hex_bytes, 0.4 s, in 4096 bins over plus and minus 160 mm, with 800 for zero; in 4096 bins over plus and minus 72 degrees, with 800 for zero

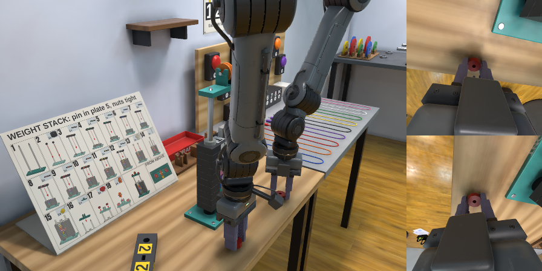R 221 556 869, -1 100 0, -98 -1 21, 30. L 76 556 668, 0 100 0, 59 0 81, 30. Base. Camera 577, 0 40 92, 100 0 0

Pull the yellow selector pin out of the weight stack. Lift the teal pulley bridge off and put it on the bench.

8037FE7F98008008008EC8008008008008008008EB800800800
